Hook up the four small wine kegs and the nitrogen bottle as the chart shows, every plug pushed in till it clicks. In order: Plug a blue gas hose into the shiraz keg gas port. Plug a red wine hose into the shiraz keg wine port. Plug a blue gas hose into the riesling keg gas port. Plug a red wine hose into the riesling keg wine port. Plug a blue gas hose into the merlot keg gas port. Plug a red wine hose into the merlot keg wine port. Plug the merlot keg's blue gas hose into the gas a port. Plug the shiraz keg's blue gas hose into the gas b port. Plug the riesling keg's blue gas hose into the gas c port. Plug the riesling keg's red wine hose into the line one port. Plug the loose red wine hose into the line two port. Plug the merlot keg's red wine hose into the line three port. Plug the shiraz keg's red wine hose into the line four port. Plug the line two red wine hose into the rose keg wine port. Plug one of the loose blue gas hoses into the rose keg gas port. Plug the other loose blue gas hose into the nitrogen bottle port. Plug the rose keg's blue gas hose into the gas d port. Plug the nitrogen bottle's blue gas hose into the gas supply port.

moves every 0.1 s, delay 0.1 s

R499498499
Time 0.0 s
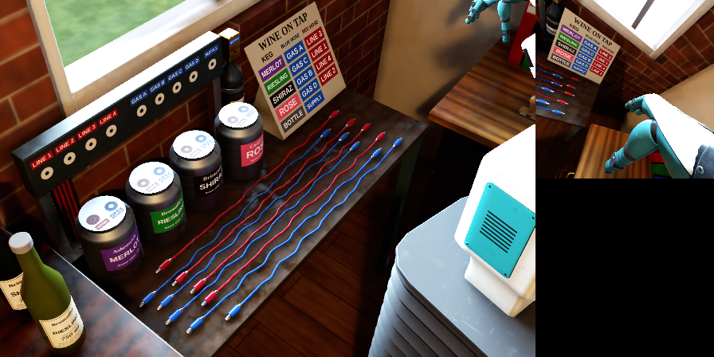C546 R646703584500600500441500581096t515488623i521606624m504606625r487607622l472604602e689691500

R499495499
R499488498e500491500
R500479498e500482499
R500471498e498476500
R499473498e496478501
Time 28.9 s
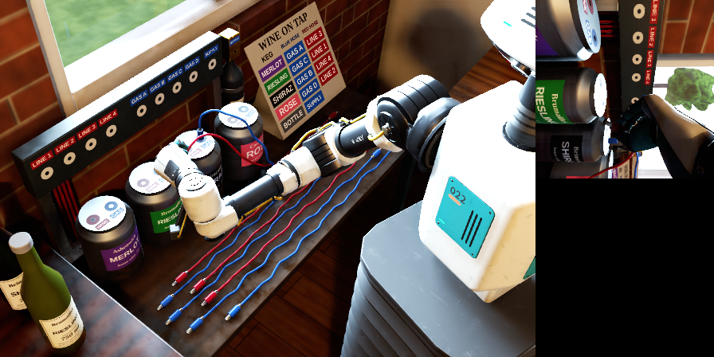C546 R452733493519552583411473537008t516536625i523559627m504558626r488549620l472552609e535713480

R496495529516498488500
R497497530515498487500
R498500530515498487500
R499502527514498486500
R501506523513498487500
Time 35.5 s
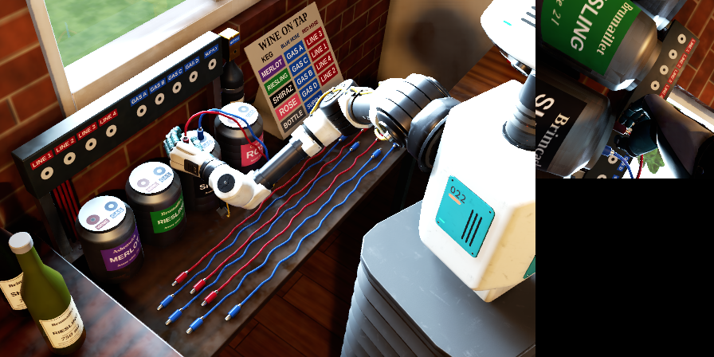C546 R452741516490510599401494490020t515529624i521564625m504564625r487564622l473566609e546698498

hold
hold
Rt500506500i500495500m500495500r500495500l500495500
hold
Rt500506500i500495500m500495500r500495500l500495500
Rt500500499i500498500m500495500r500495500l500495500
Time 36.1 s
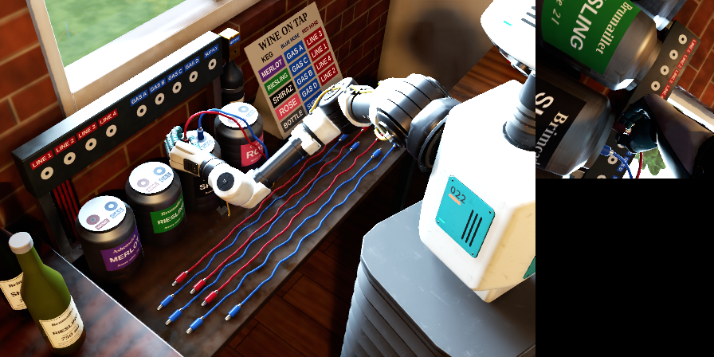C546 R452741516490510599401494490011t515533625i521560626m504559625r487559622l473561609e546699498

Ri500499499m500495500r500495500l500495500
Rm500495500r500495500l500495500
Rm500495500r500495500l500495500
Rt501508498i499496499m500499499r500497500l500498500
Rt502523493i499489497m500496497
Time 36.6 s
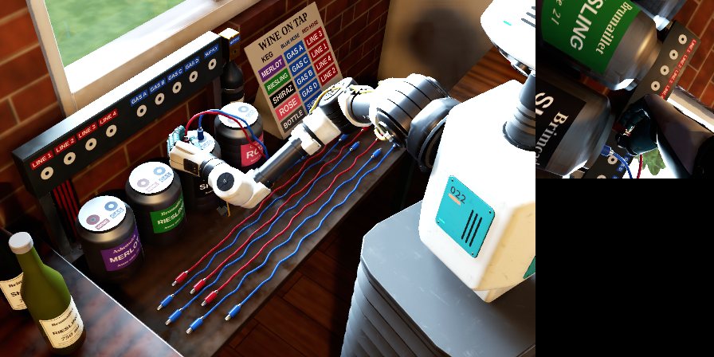C546 R452741516490510599401494490010t515531624i521559625m504554626r487552622l472554609e546699498

Rt504536484i499482493m500492495
Rt505538481i499481492m501490495l500499500
Rt505538481i499480491r500498499l500498500
Rm501489495
Rt505537481r501494497
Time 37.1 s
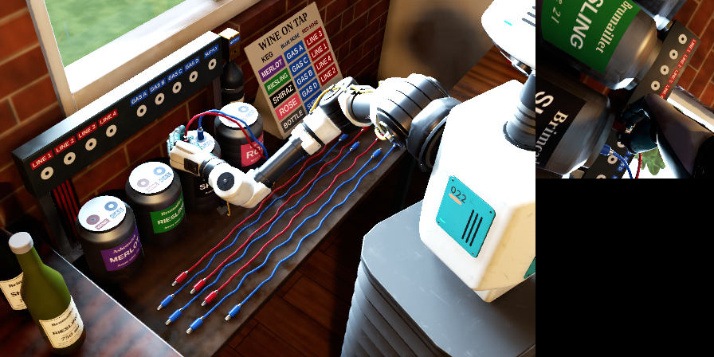C546 R451740516489510599401493490004t516536624i529557625m505554625r487553622l472553609e546698498

Rt504537481i491481492m499488495l500498500
hold
R502502498500500500500
R501506498501501502500t505537480i494478490m502489494l500499500
R500509498501501503500
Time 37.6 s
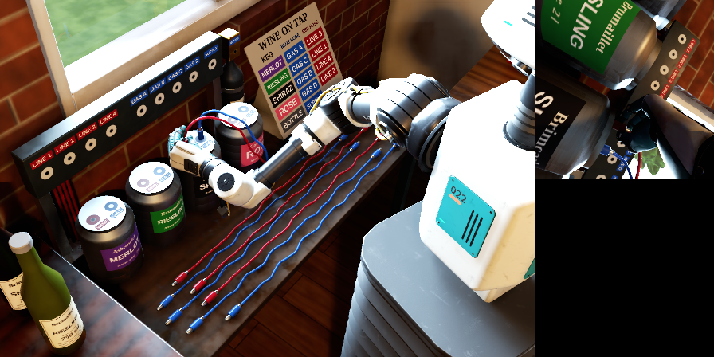C546 R452741516490509599401492491003t514537624i523558626m502552625r487552621l472551609e546700497

R500511499501501504500
R500512499501500504500
R500513499500500503500
R500513499
R500513499498500500500
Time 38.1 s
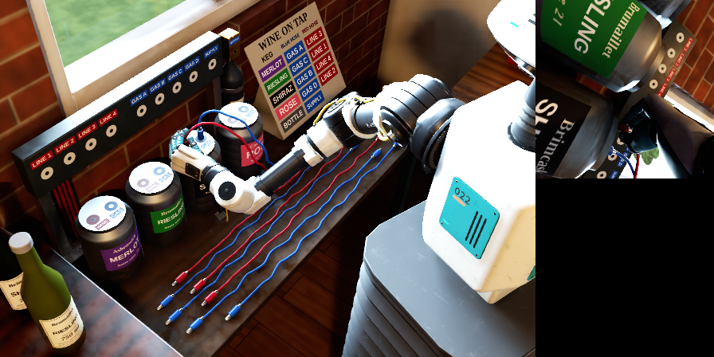C546 R452742516490505599401486491002t509538623i517559625m502553626r486554622l472550609e547705493

hold
hold
hold
R500505499499500499500t510533485i503478491m503489494r502495498l500501500
R501498499500500500500t508518493i503486495m502496496r502500499l499506500
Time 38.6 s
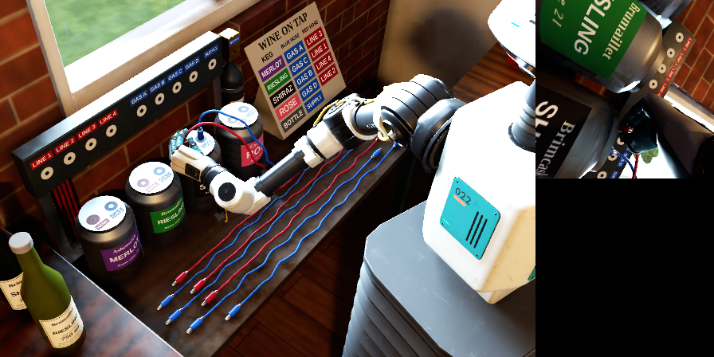C546 R452742516490505599401486491003t510538623i519559626m503553626r486555622l472551609e546705493

R501498499t506500500i503499499m501506499r501507499l499511500
R500498499500500499500t504492501i501505500m501508499r501508499l500514500
R500496498498500495500t504491502i501506500m500510500r500508500l501509500
R500493497496499492500t503492501m501508500r500505500l501506500
R500494498496499493500t501496500i500502500m500504500r500502500
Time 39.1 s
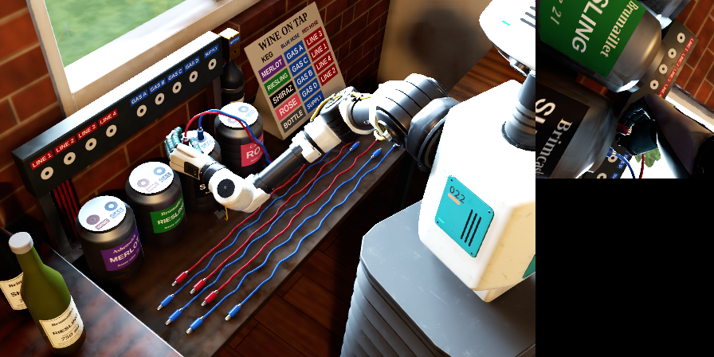C546 R452741516490508599401491490020t515530625i521564626m504564625r487565622l472565609e546701497

Rt500499500m501500500r500499500
Rt500501500i500499500m500499500r500499500
Rm500499500
hold
Rt499503500i500497500m500498500r500498500l500497500
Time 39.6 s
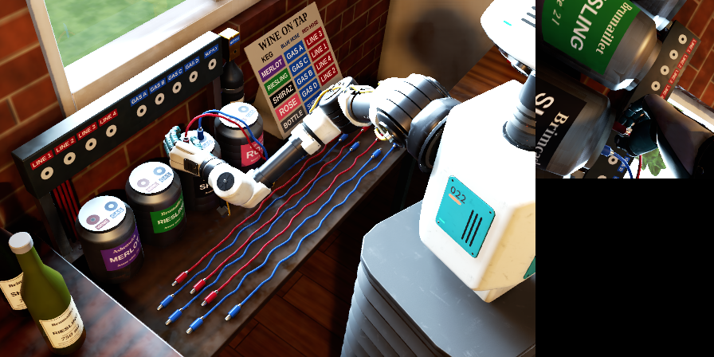C546 R452741516490511599401494490020t516529624i521564626m504564625r487564621l472566609e546698498

R500498498t499505500i500494500m500496500r500495500l500494500
Rt500505500i500494500m500495500
Rt500503500i500494500m500495500r500495500l500494500
Rt500500499i500499499m500495500r500495500l500494500
Ri500499499m500495500r500495500l500494500
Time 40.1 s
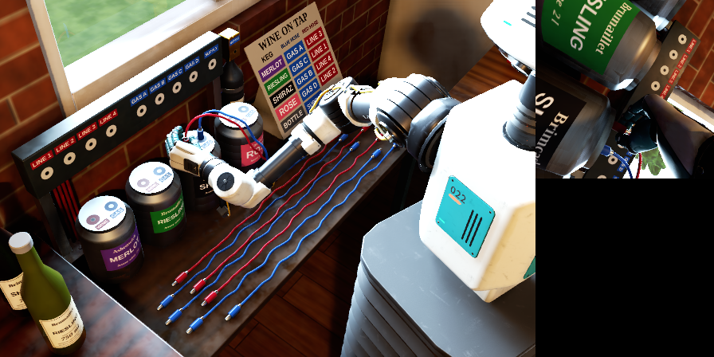C546 R452741516490511599401494490011t515532625i521558626m504558625r487558622l472558610e546698498

Rm500495500r500495500l500495500
Rm500495500r500495500
Rt500503500i500498500m500500499r500497500
Rt502518495i499490497m500497498r500498500
Rt503529489i499484494m500494496
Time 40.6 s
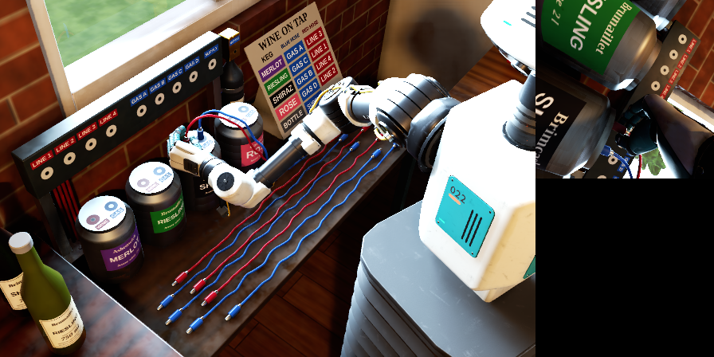C546 R452741516490511599401494490008t515533624i521558626m504554625r487552622l472553610e546698498

Rt503528489m500493497r500498500l500499500
Rm501493497
Rt504526489i498484494m501493497r500497499l501498500
Rt504528488i498483493m501492497
Rt504530486i498481492m501491496r501497499
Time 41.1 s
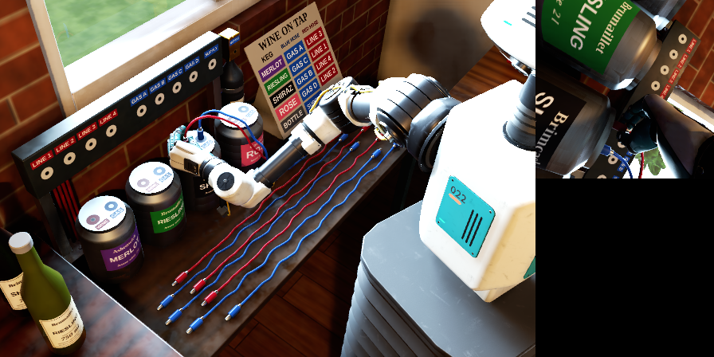C546 R452741516490511599401494490003t514537623i520557626m504552625r487552622l473551610e546698498

Rt505533484i499479491m501490496r501497499
R500501498500500501500t506536482i500477490m500490495r501496499l500499500
R500505498500500502500
R500509498500501503500t505535481i497476489m500489494l500499500
R500512498499501503500t506535481r502493497l500499500
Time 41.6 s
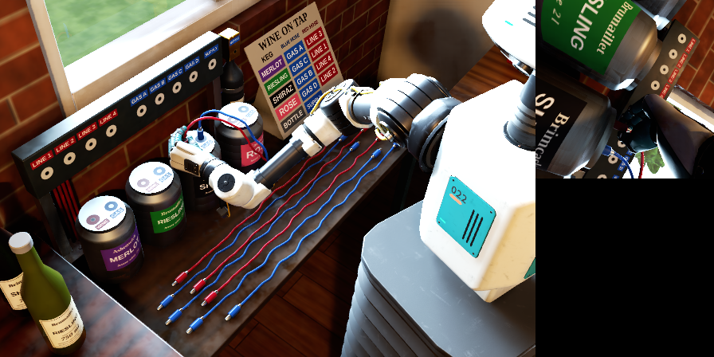C546 R452741516490509599401491491001t512539623i521557626m502551625r487551623l473550610e546701497

R500513499499500502500
R501513499499500501500
R501513498498500501500
hold
hold
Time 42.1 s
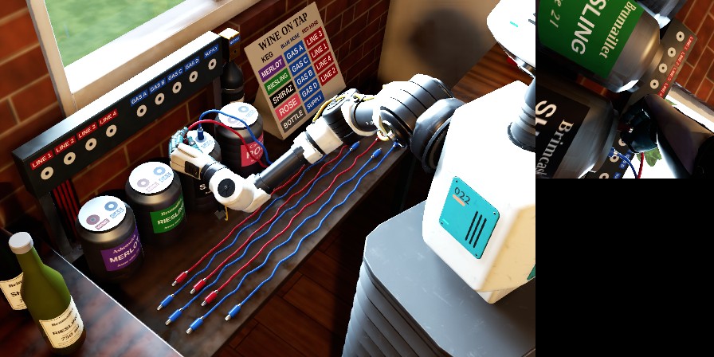C546 R452742516490509599401486491000t508540622i521557626m501551625r488551623l471549610e546703494

hold
R501511497t511531486i498478491m503490495r501495497l501501500
R501511495t509516494i499489495m503498497r500504500l500505500
R502511494t507495501i499505499m502512501r499510499l499518501
R502510493t507486502i499510499m502514500r500512499l501519500
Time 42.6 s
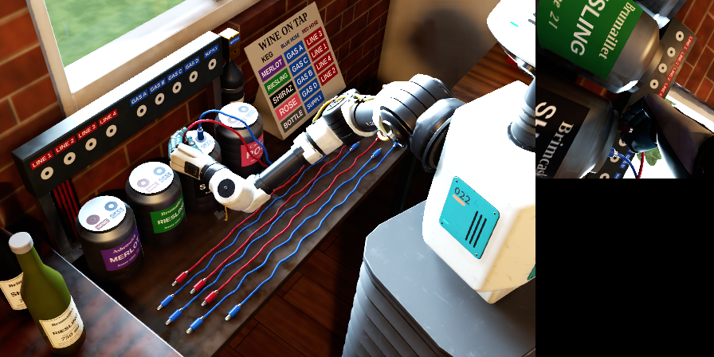C546 R452743516490510599401486491004t509539622i521559626m502557626r487557623l469557610e546704494

R501506489499500496500t508485502i500510499m502510499r501509499l503514499
R501495487500500495500t504489501i500507500m501507499r500509499l503506498
R503492488500500494500t501497500i500502500m501503499r500504500l501501499
R503492490500499495500t499501500
R501495494i500499500m500499500
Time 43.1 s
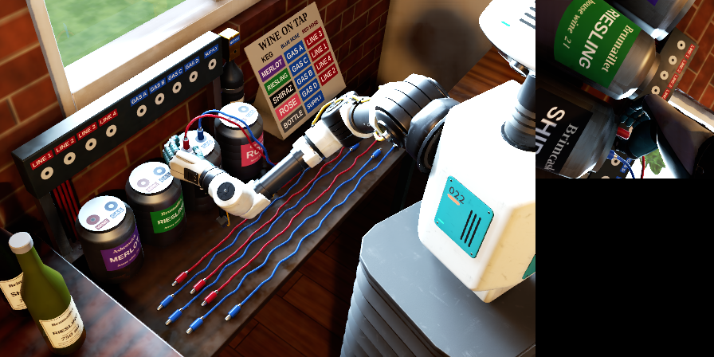C546 R452744511490512599401494491028t516525624i521568625m504568625r487568622l472570609e547704494

R500497497500500499500
R499499499
hold
hold
hold
R499495505501500501500
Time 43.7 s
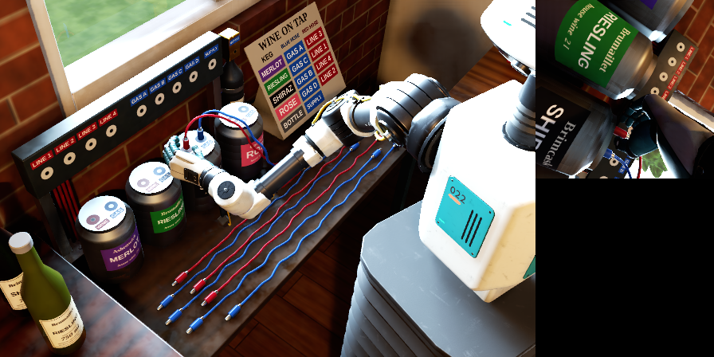C546 R452744511490512599401495491027t515526624i521568625m504567625r487568622l472570609e547704494

R497493511
R497494513501500501500
R498497509
hold
R500498500
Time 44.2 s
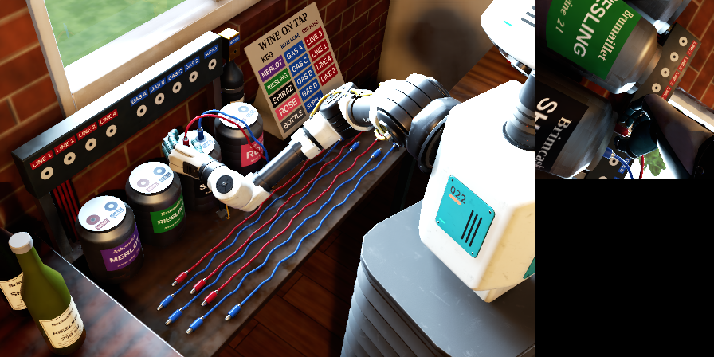C546 R451742516490511599401494491027t515526624i521568625m504567625r487568622l472570609e546700497

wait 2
R500499499
Rt500505500i500496500m500495500r500495500l500495500
hold
Rt500505500i500496500m500495500r500494500l500495500
Rt500504500i500496500m500495500r500494500l500495500
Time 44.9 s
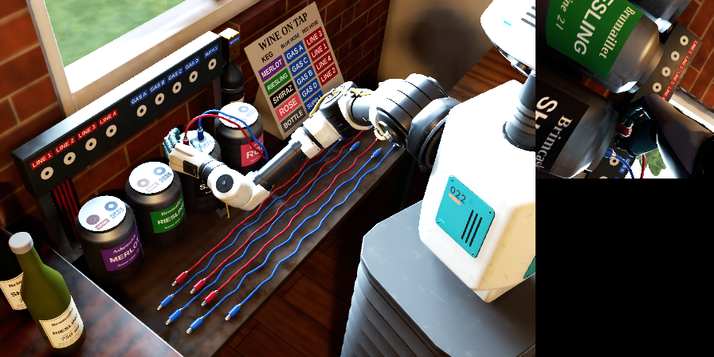C546 R451742516490511599401494491019t515530624i521564625m504563625r487564622l472565609e546700497

Rt499500500i500496500m500495500r500494500l500495500
Rt500499500i500496500m500495500r500494500l500495500
Ri500496500m500495500r500494500l501495500
Ri500496500m500495500r500494500l501495500
Ri500495500m500500499l500495500
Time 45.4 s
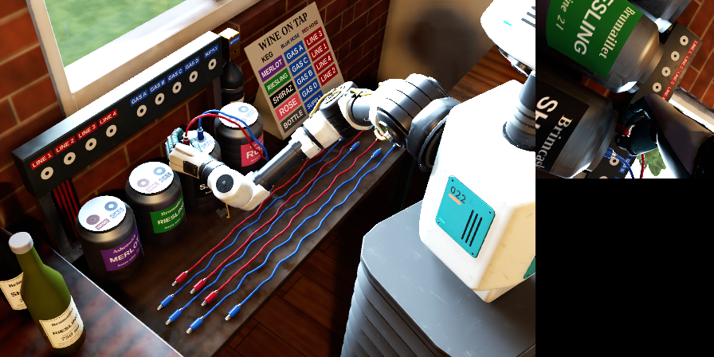C546 R451742516490511599401494491013t515529625i521558625m504556626r487553622l473557609e546700497

R500498499i500495500m500501499l500496500
Rt500509498i500497499m500497499r500498500l500497500
Rt502524492i499490495m500492497
Rt504537484i498483491m501488495
Rt505540481i498480491m501488495l500499500
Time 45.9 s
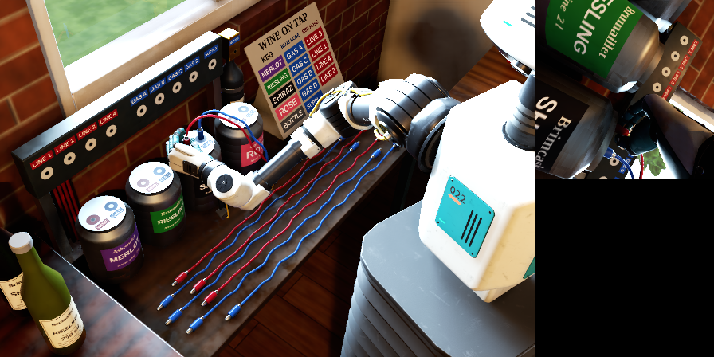C546 R451742516490511599401494491008t515532624i520556625m504555625r487551622l472552609e546700497

Rt505538481m501488495
Ri500480491r500498499l500499500
Rt505534482i495479490m500488494r500497499l500498500
Rt505533483
Ri500478490
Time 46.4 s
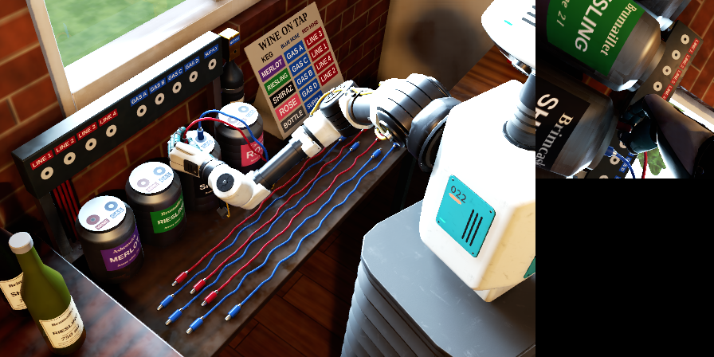C546 R452742517490511599401494491000t514539622i518556625m503551624r487548622l471551609e546700497

Rm502490495l501498500
R498498496501500502500
R499500496501500504500
R499503496501500505500
R499506496500500505500
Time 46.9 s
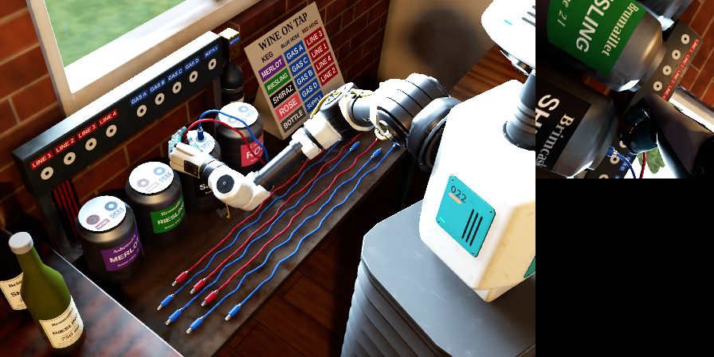C546 R452742517491509599401492491000t513539622i519556625m504551625r487548622l471550610e546702495

R499508496500500505500
R500509496499500504500
R500510496
hold
R499509496499499500500
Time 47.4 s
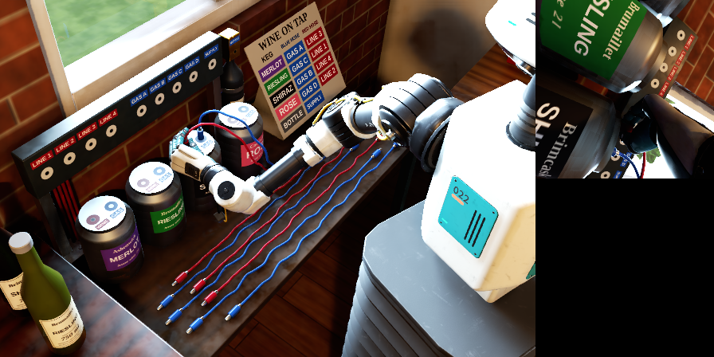C546 R452743517491508599402485492000t510540622i518556625m504552626r487549622l470551610e546705493

Ri501477490m501488494r501498500l504497499
R500508496
hold
R500508495t509529486i499481491m500490494r500499499l503499499
R501508494t507514495i499493496m499501498r500507500l501507500
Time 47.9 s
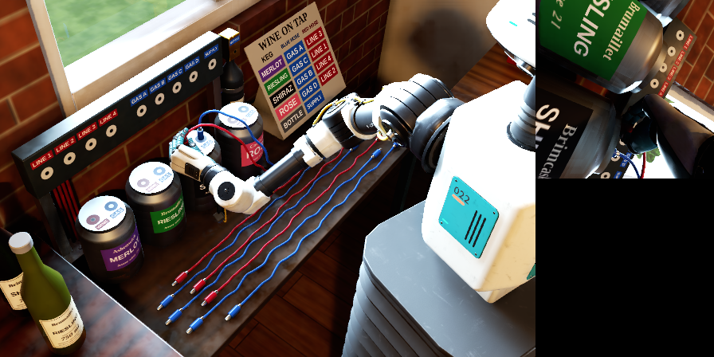C546 R452743517490507599402484491000t510539622i521555626m505552626r487550623l470550610e546705493

R501508492t506494502i500508500m499512501r500512499l501514500
R501507491t506487503i499512500m499510500r500513499l502516500
R500502489499500498500t506486502i500510499m499511499r501508499l505511499
R500494489499500496500t504489501i500506500m499508499r501505499l503507499
R501490488499499494500t503493500i500501500m500504499r500505500
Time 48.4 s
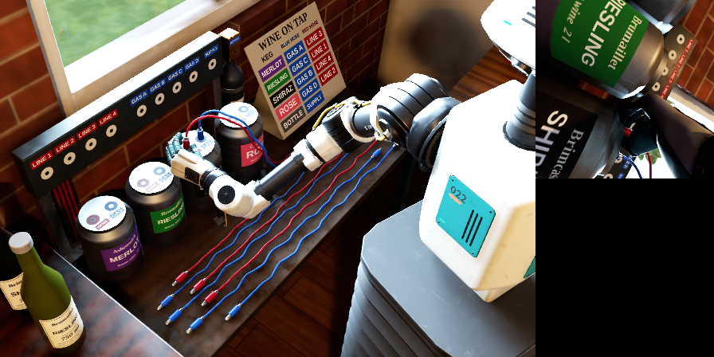C546 R451746514490510599401486492024t515527624i521567625m504565625r487564622l471568610e547706492

R501489489499499493500t500499500r500504500l501501500
R501492491499499494500t499502500r500502500
Rt498503500
R499498497500500499500
hold
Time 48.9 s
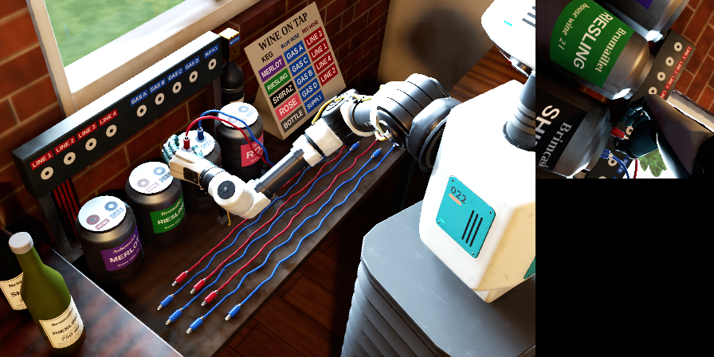C546 R452742510490512599401494490027t515525624i521567625m504568625r488568621l473570609e547704494

R500499499t500501500
hold
hold
R500497506501500501500
R499496513
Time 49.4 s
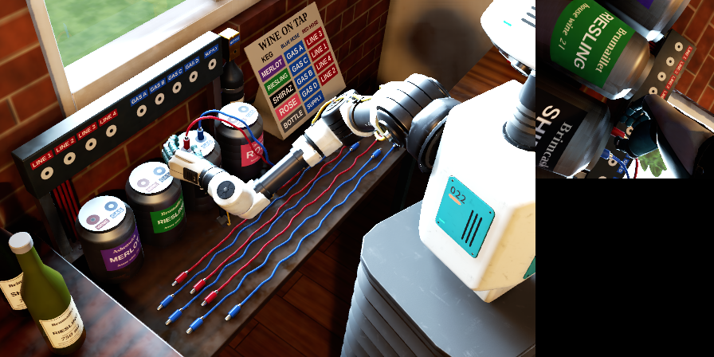C546 R452743511490512599401494490026t515526624i521567625m504568625r488568621l473570609e547703495

R499497514
R499498509501500500500
R500499504
hold
hold
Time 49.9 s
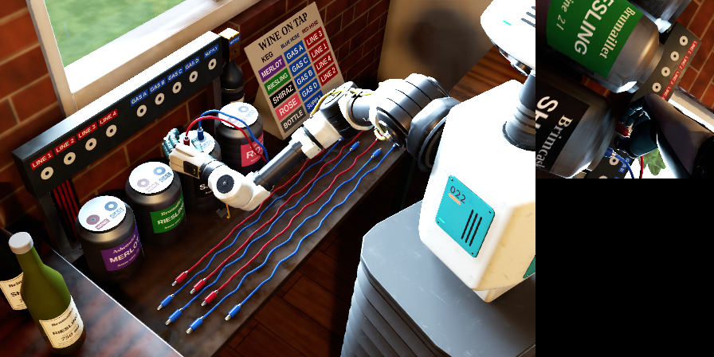C546 R452742516490510599401494490026t515526624i521567625m504568625r488568621l473570609e546700497

hold
Rt500505500i500496500m500496500r500496500l500495500
hold
Rt500505500i500495500m500496500r500496500l500495500
Rt500504500i500495500m500496500r500496500l500494500
Rt500499500i500495500m500496500r500496500l500494500
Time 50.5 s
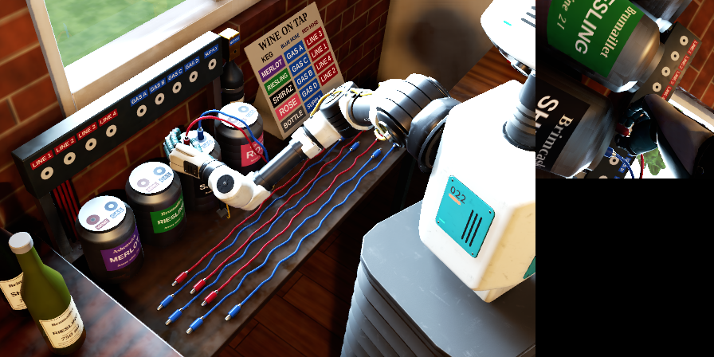C546 R452742516490510599401494491017t515531625i521562625m504564625r488564621l472565609e546700497

Rt500499500i500495500m500496500r500496500l500494500
Ri500495500m500496500r500496500l500494500
Ri500499500m500496501r500496500l500494500
Rm500496501r500495500l500495500
Rm500495500r500495500
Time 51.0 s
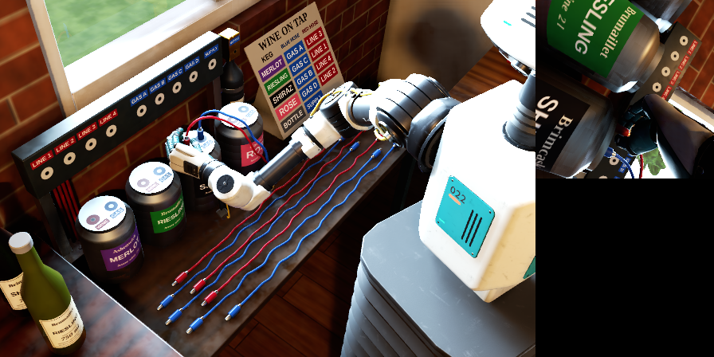C546 R452742516490510599401494490013t515529625i521558626m504557626r488556621l472554610e546700497

Rt500503499i500499499m500498499r500494500
Rt501517495i500491497m500496497r500496500
Rt503531488i499484494m500493496
Rt505539481i498479491m501489494
hold
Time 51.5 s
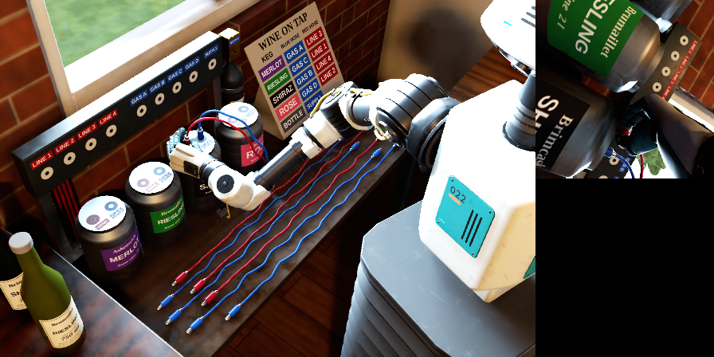C546 R452742516490510599401494491008t515533624i522557625m504556625r487552622l472553610e546700497

Rr500498500
Rt504536482i492480491m500488495l500499500
Rr500497499l500498500
Ri493479491m500487494
Rt506534483i497477490r500497499l501498500
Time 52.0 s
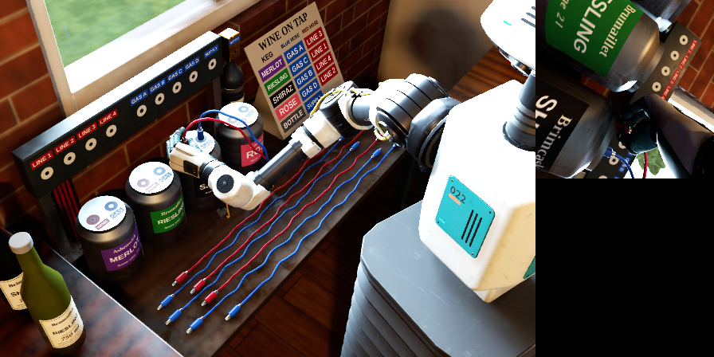C546 R452742516490510599401494491002t514539623i521557626m503554625r487551622l472551610e546700497

R499499497499500501500
R499500497499500502500i500476490m502488495
R499504498498500503500
R500507498497500504500t506534482i497475489r501497500l500498499
R500509498497500504500
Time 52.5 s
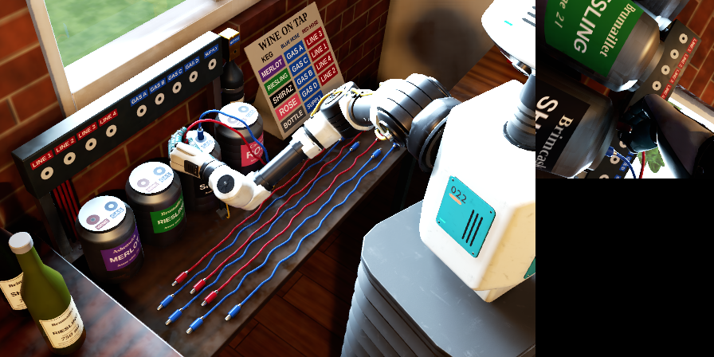C546 R452743516490512599401489491001t512539623i520557626m502553626r487550622l472550610e546701496

R500510498498500503500
R500510498t508535482m502487494
hold
hold
Ri500474489m504487493l503499500
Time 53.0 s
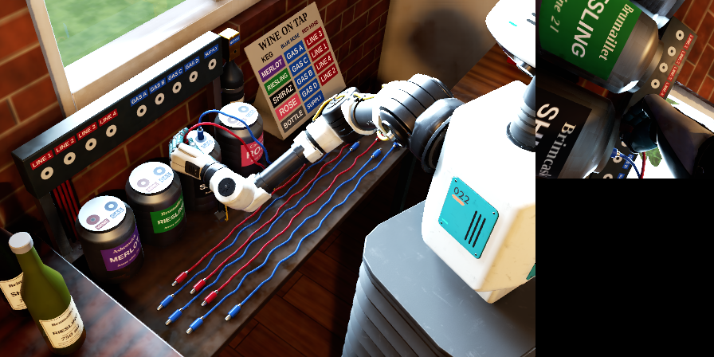C546 R452743516489512599401486491000t509539623i519556626m501553626r487550623l469550609e546703495

hold
hold
R501502499500500499500
R501496499501500497500t510533484i499476489
R500494499501500496500t510531486i499476490m504488494
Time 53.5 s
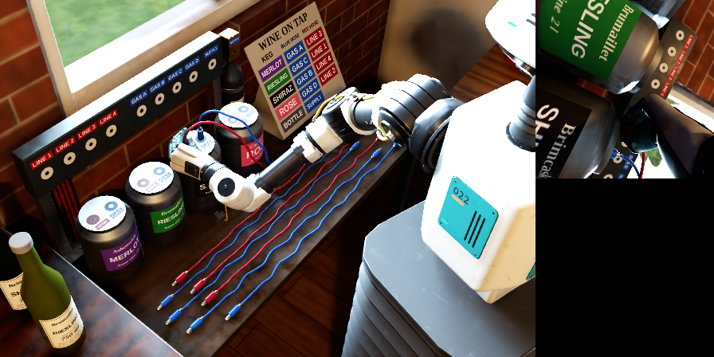C546 R452743517490512599401487491000t510539623i521556627m501552626r487550623l470550610e546702496

R500492498501500496500i498477490
R501488497502500496500t507530487i497479491m503490495
R501484497502501497500t505527488i496481492m502491495
R498484496502506498500t504527488i497479492r500499499l501498499
R497489495501512498500t504523490i501481493m500495497
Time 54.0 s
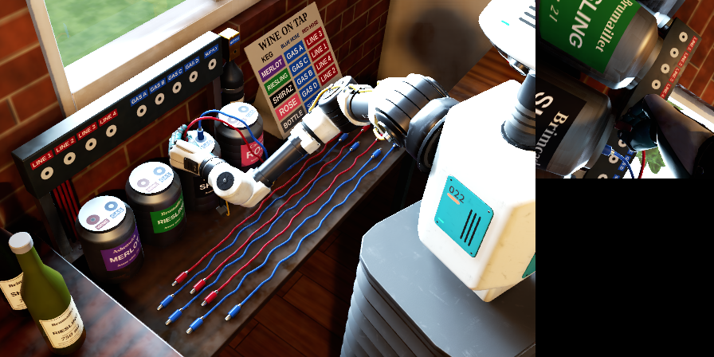C546 R452739517491511599401493492000t514541623i517555626m505547624r488547622l473549609e544698499

R496492495501516499500t503518493i503484494m499496498l500499500
R496493496501517499500
R496493496501517499500
R496493496501515499500
R498494496501510500500
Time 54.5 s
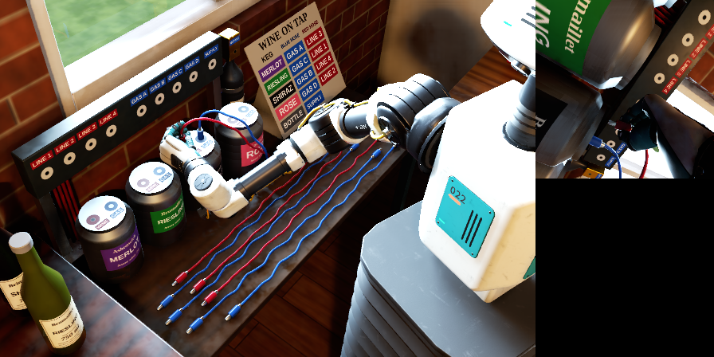C546 R451735515518509598402495519000t514540623i522553626m503546624r488547621l473548609e537709486

hold
R501498499500501500500
hold
hold
hold
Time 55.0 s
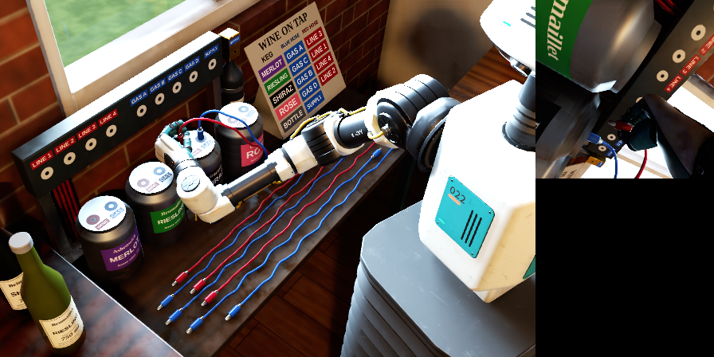C546 R451735515525509596403495525000t514540623i522553626m503546624r488547621l473548609e536710484

hold
R502498501499495502500
R503499503497490504500
R504500505495487505500
R503500505495487505500
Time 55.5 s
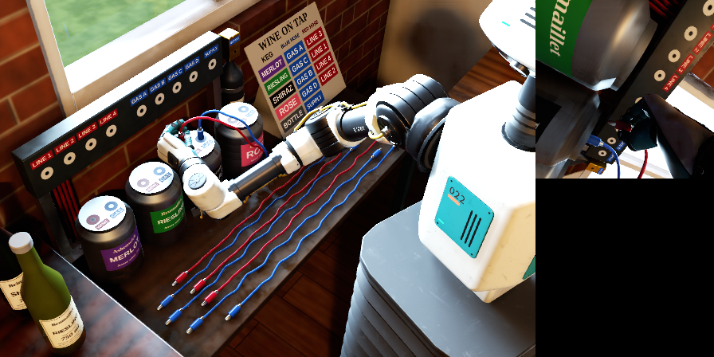C546 R451735516513513598401492515000t514540623i522553626m503546624r488547621l473548609e539704491

R503499505495488505500
R503500505495488505500
R503500504495488505500
R502500503495488504500
R501499502497492503500
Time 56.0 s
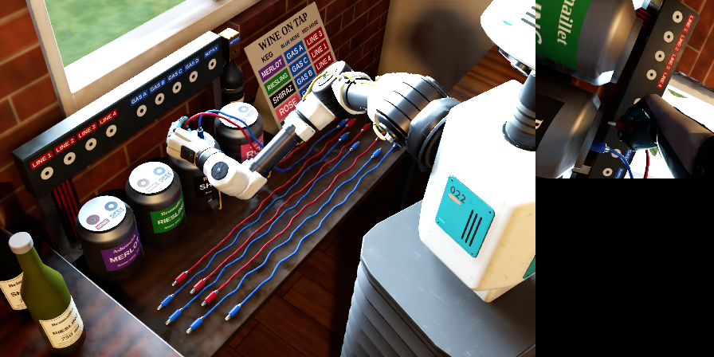C546 R452736519491522597402483495000t515540623i522553626m503546624r488547621l473548609e541687504

hold
hold
hold
R500501498500501499500
R500503498
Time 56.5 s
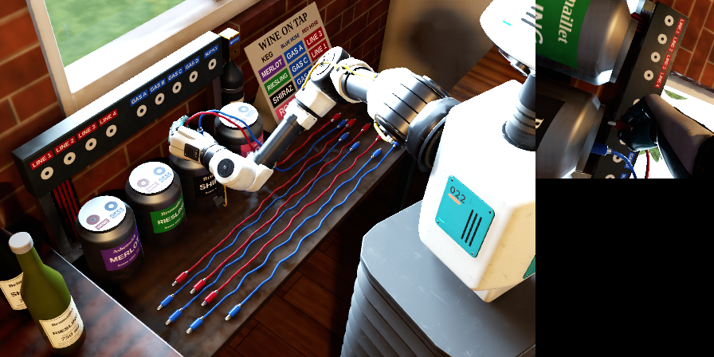C546 R451737519488523597402482492000t515540623i522553626m503546624r488547621l473548609e541685505

R501505498
R501505498
R501506499
R500505499
R500505499
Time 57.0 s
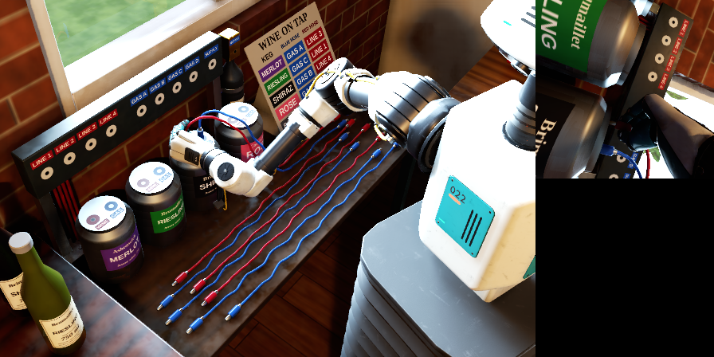C546 R452740519489523597402483493000t515540623i522553626m503546624r488547621l473548609e544691503

R500504498
hold
R500501499t503521491i497485494m501497498
Rt504524490i497484493m501496498
Rt504526488i498482492m501495497
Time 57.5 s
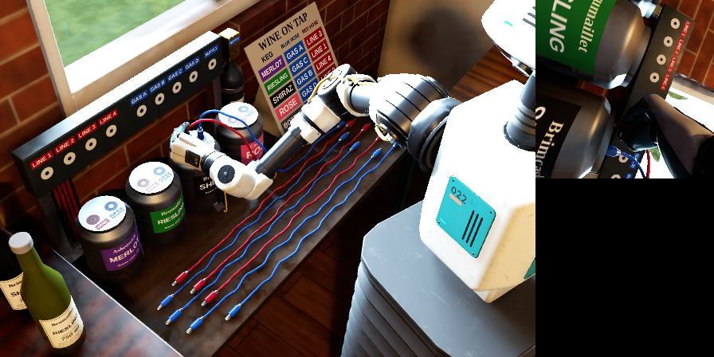C546 R452742519489523597402483493000t513541623i518553626m504547624r488547621l472548609e545693502

hold
hold
R500501499
R501503499
hold
